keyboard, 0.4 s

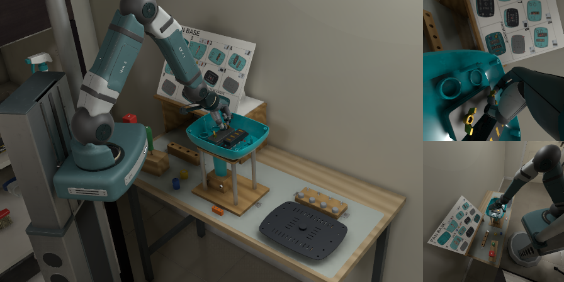R -11 941 1533, 34 93 -15, 33 3 94, 2, tips 18 34 107, 19 57 108, 7 45 67. Base. Camera 1194, -4 54 84, 100 7 0

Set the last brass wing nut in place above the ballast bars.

> f3 x2 thumb 0 1 0 index 0 -1 -1 middle 0 0 -2
